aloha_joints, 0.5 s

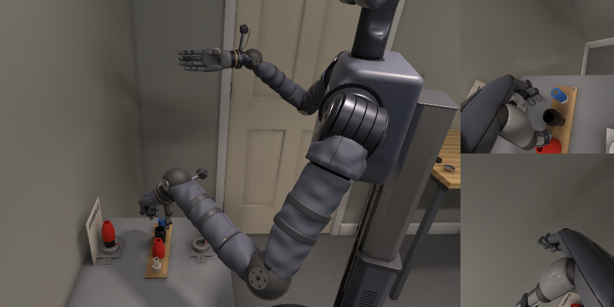R joints 22 49 -6 124 -112 35 -77, 542 -178 516, 27 95 17, 95 -23 -20, 96, tips 15 -12 123, 21 106 124, 4 106 125, -13 107 122, -28 104 102. L joints 16 26 -27 104 29 -68 4, 520 150 96, 0 0 -100, -88 47 0, 49, tips 15 -14 124, 24 -78 125, 6 -78 125, -10 -40 66, -21 -39 60. Torso joints 859. Base. Camera 144 831 741, 22 -85 -47, -96 -28 6
[0.280, 0.453, -0.470, 1.821, 0.502, -1.195, 0.061, 0.51, 0.015, -0.014, 0.124, 0.024, -0.078, 0.125, 0.006, -0.078, 0.125, -0.010, -0.040, 0.066, -0.021, -0.039, 0.060, 0.392, 0.848, -0.111, 2.161, -1.952, 0.617, -1.352, 1.00, 0.015, -0.012, 0.123, 0.021, 0.106, 0.124, 0.004, 0.106, 0.125, -0.013, 0.107, 0.122, -0.028, 0.104, 0.102, 0.859, 0.000, 0.000, 0.000]

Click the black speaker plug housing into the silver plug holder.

[0.272, 0.443, -0.472, 1.804, 0.482, -1.181, 0.076, 0.48, 0.015, -0.016, 0.124, 0.024, -0.077, 0.125, 0.006, -0.078, 0.125, -0.010, -0.040, 0.066, -0.021, -0.039, 0.059, 0.392, 0.848, -0.111, 2.161, -1.952, 0.616, -1.352, 1.00, 0.015, -0.012, 0.123, 0.021, 0.106, 0.124, 0.004, 0.106, 0.125, -0.013, 0.107, 0.122, -0.028, 0.104, 0.102, 0.858, 0.000, 0.000, 0.000]
